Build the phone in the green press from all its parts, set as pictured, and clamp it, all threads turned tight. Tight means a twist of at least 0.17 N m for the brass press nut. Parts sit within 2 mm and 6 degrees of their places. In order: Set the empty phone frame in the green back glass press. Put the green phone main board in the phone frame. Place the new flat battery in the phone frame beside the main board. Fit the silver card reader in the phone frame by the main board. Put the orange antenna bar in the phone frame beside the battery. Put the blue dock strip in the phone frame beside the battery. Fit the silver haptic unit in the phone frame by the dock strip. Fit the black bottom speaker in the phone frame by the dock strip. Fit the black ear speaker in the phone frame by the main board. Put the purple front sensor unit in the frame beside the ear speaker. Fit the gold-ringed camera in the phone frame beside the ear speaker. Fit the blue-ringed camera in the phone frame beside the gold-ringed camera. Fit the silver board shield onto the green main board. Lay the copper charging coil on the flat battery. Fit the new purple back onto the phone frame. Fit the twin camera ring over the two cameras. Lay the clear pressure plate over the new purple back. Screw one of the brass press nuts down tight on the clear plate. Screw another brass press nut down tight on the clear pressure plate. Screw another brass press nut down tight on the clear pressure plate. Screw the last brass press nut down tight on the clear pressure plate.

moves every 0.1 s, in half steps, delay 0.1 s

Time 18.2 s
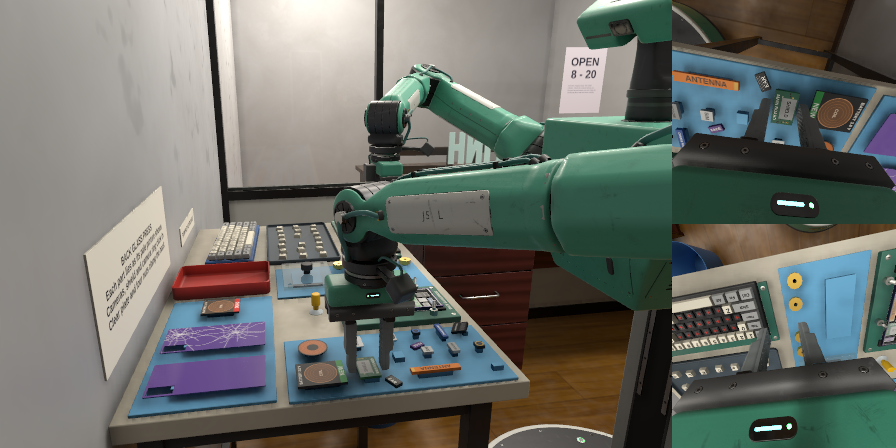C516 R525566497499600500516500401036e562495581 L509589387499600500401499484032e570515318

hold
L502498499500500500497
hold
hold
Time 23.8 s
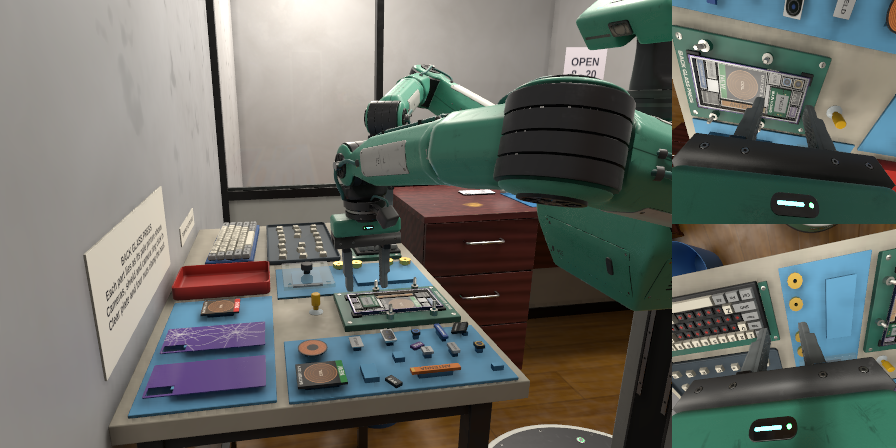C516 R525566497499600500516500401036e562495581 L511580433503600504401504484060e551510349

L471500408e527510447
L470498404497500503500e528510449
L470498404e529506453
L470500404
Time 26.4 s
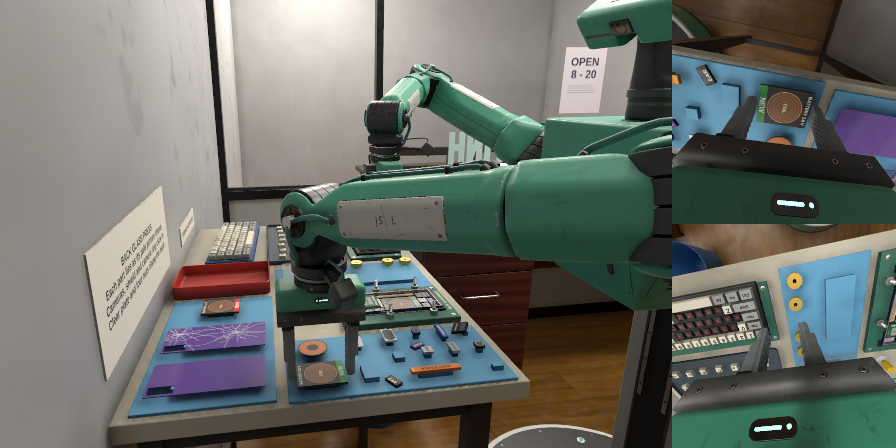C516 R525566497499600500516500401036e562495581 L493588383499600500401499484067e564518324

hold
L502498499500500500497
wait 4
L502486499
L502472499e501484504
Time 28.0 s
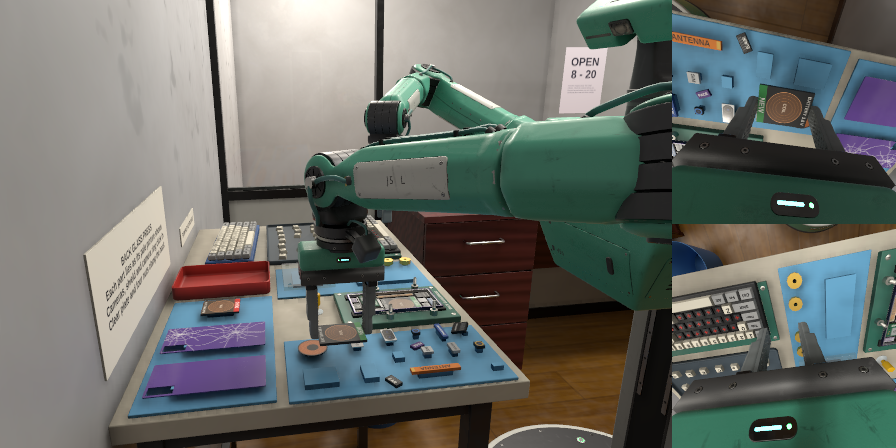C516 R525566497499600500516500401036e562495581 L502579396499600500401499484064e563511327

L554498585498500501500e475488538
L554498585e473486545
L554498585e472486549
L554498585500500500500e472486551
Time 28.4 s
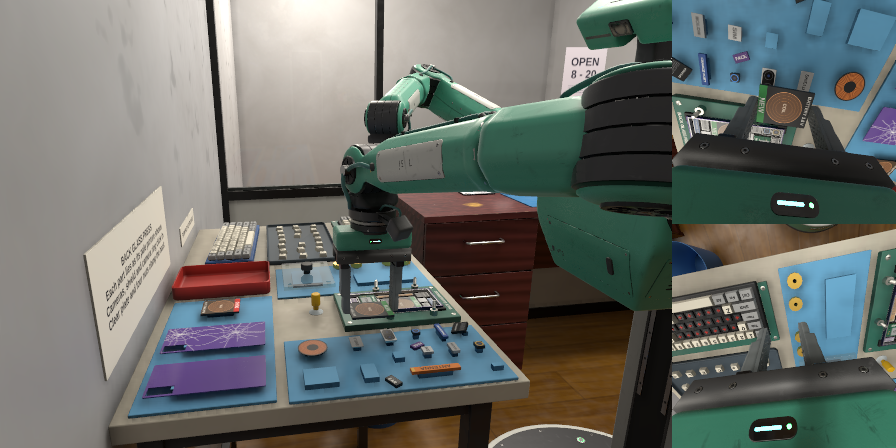C516 R525566497499600500516500401036e562495581 L513579414498600498401498484064e559507336

L552498579
L549500574498500501500
L536502557
L525508539
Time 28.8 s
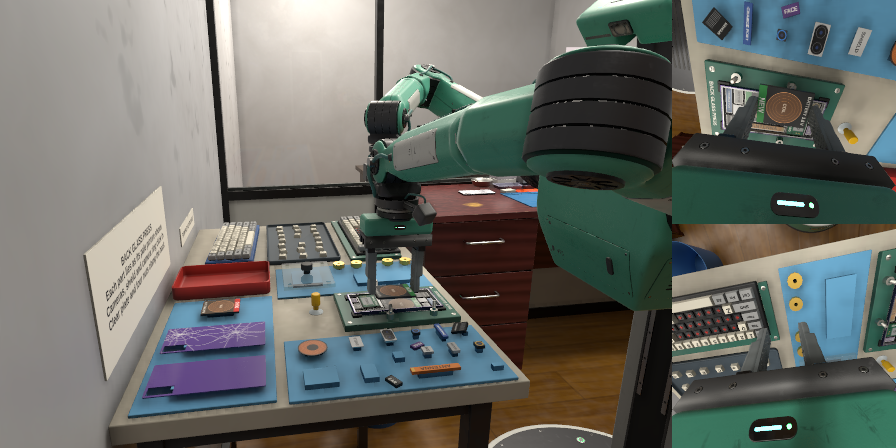C516 R525566497499600500516500401036e562495581 L524579431498600497401497484064e554505347

L515520519
L508530506
L502530499e493514504
L501524498
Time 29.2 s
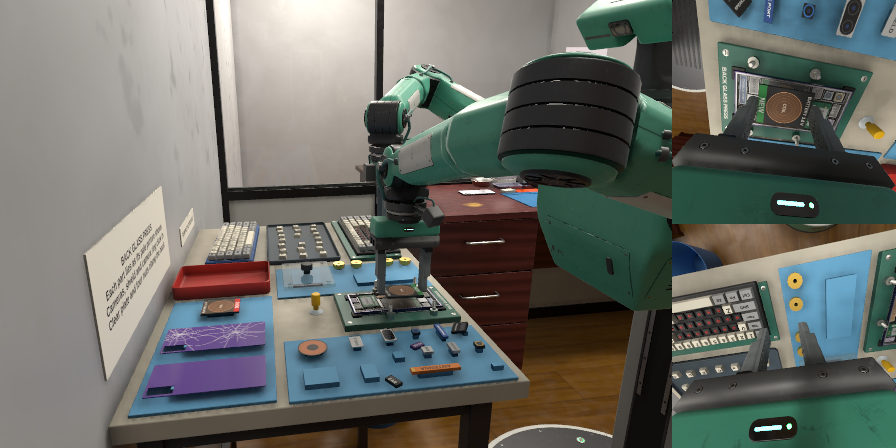C516 R525566497499600500516500401036e562495581 L527584436498600497401497484064e551506351

hold
L502502499
hold
hold
L501500498501502502500
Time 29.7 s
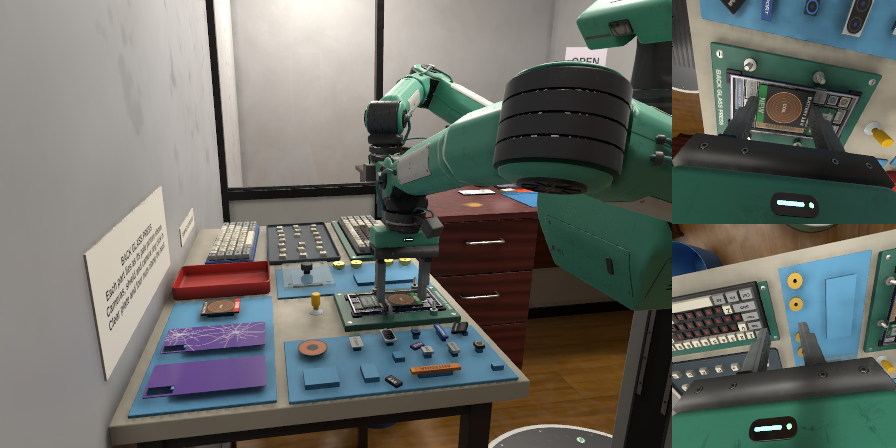C516 R525566497499600500516500401036e562495581 L527587436498600497401497484064e550507352

L501504498
hold
L504502499
L505500503
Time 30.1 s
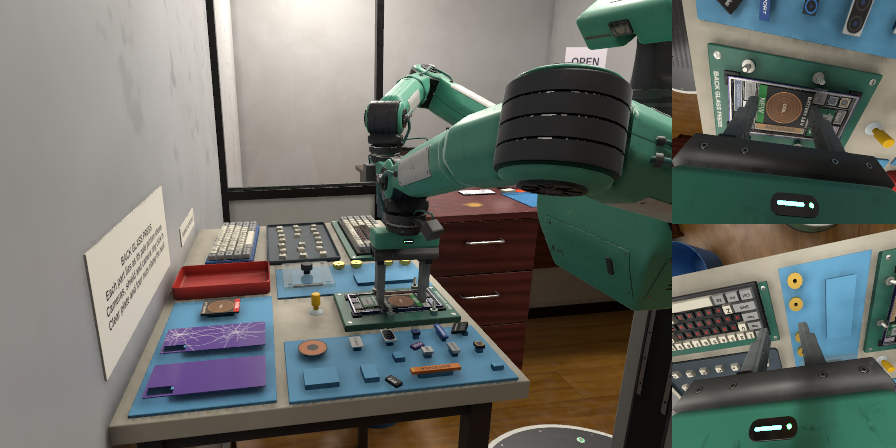C516 R525566497499600500516500401036e562495581 L527588436497600497401497485064e550508351

L505500505
hold
L502500501500500500504
hold
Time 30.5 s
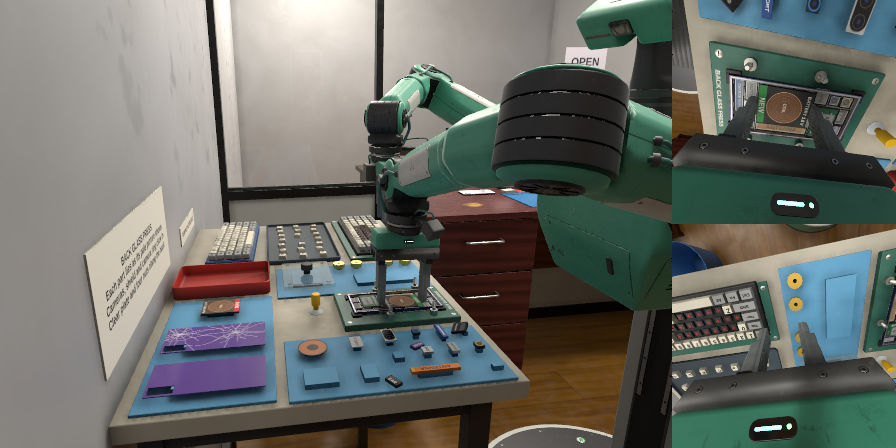C516 R525566497499600500516500401036e562495581 L527588437497600497401497485066e550508352

L502498499
L501492498
L501486498
L504488499
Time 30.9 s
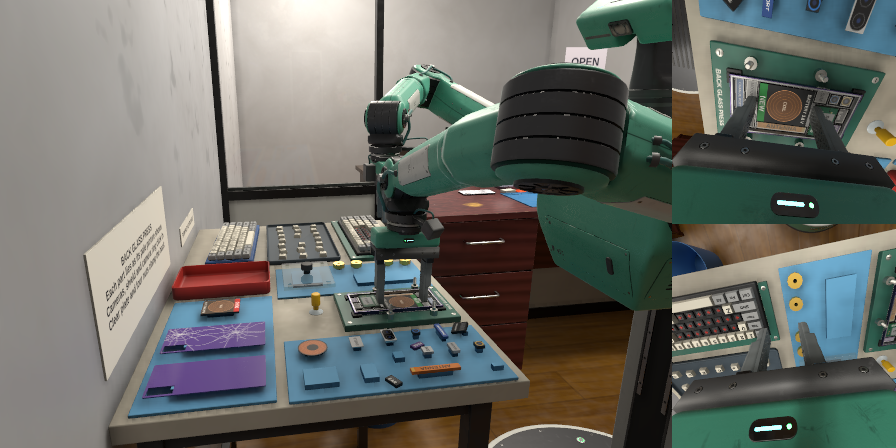C516 R525566497499600500516500401036e562495581 L527587437497600497401497485068e550508352

hold
hold
hold
L501486498
L501474496
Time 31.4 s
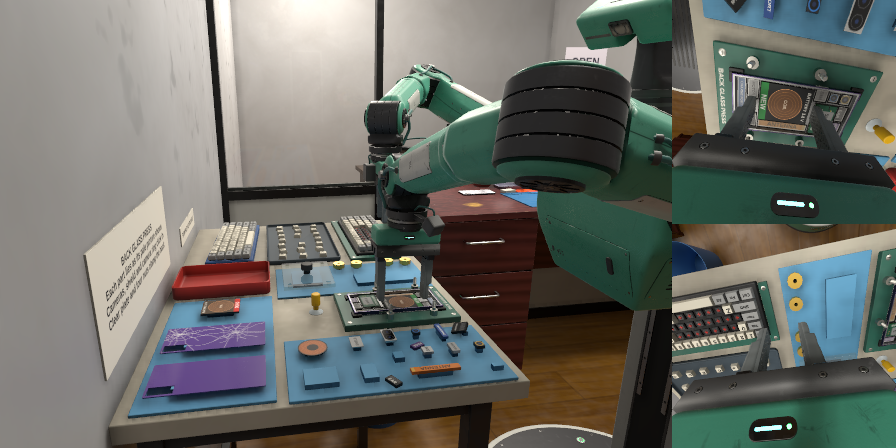C516 R525566497499600500516500401036e562495581 L528586437497600497401497485068e550507352

L503468487502500499500
L506470469502500499460
L510480445502500499460e530492449
L511492425502500499465e538498434
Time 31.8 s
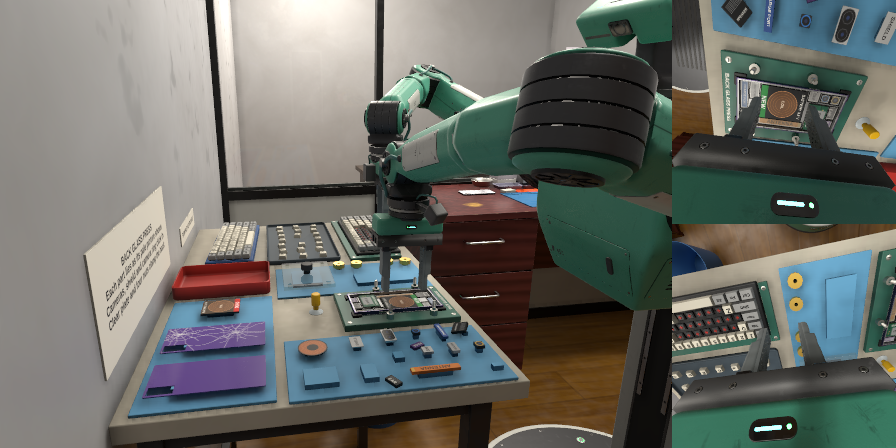C516 R525566497499600500516500401036e562495581 L528580433497600498401497485045e553505348

L512498412e545508422
L513500408501498498500e551510420
L513500410
L512498414502498499500
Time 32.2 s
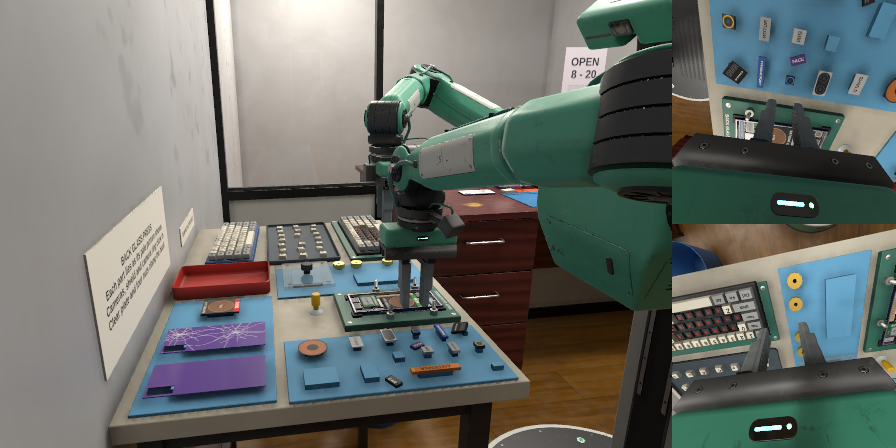C516 R525566497499600500516500401036e562495581 L530580415498600499401498484021e562505333

L512500420502500499500
L511504433501500498500
L507514457
L503524481
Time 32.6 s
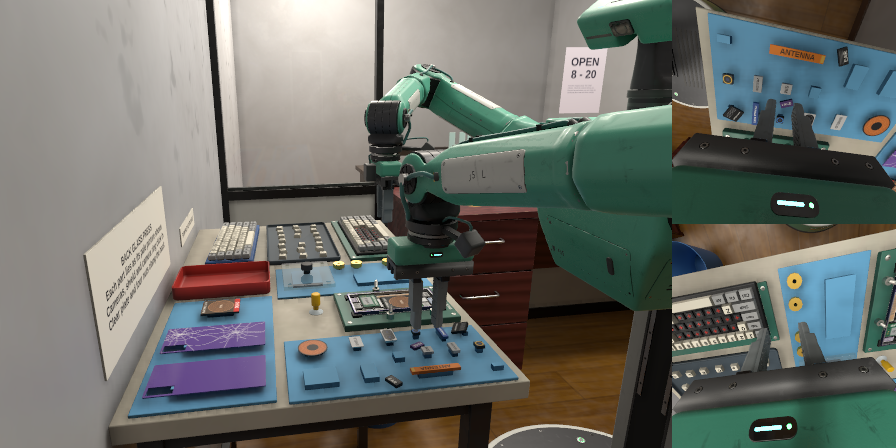C516 R525566497499600500516500401036e562495581 L531581399499600501401499484021e573509319

L501526496500500500500e498510499
L502520499e496506501
L502512499e496504501
L502504499
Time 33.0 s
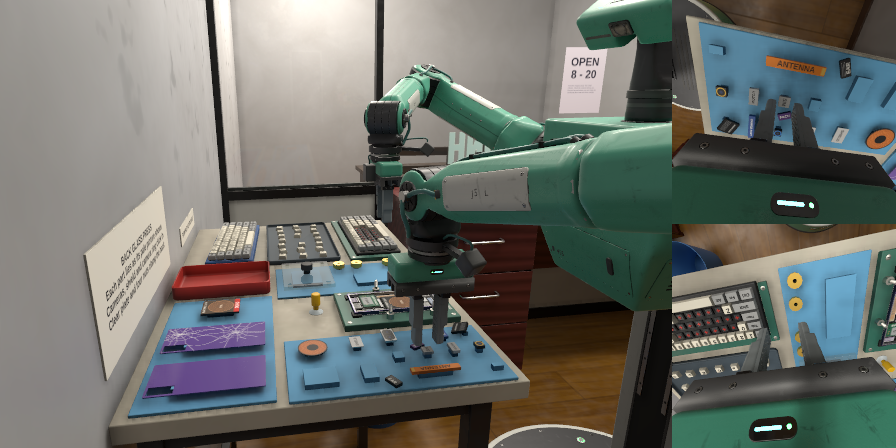C516 R525566497499600500516500401036e562495581 L531586398500600501401500484021e574511317

hold
hold
L502506501
L501514502
L500512500
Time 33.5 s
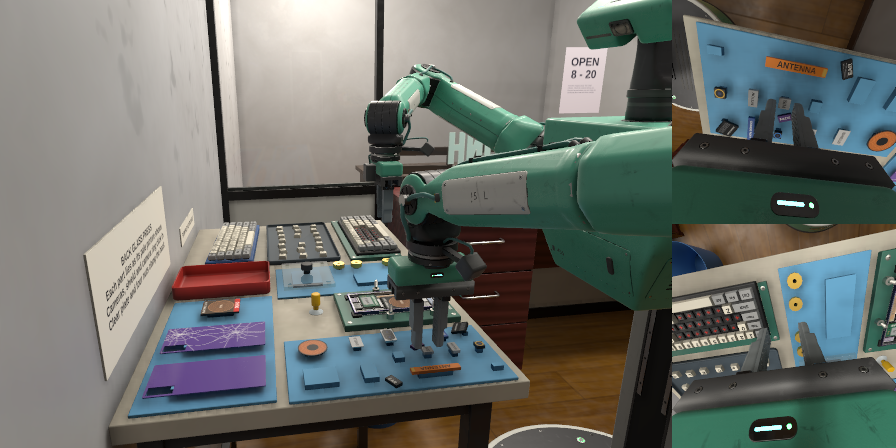C516 R525566497499600500516500401036e562495581 L531587398499600501401500484021e573512317

L502504499
hold
hold
L500498500501500502497
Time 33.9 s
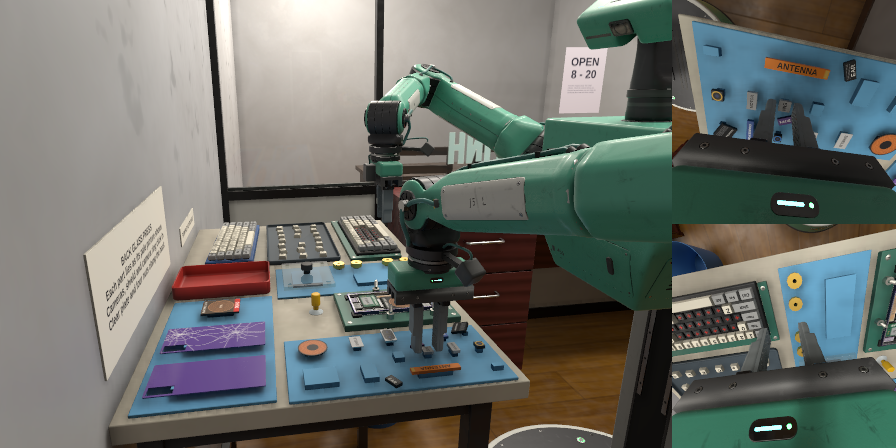C516 R525566497499600500516500401036e562495581 L531589398499600501401500484021e573513317

hold
L502498499500500500500
L502498499500500500497
hold
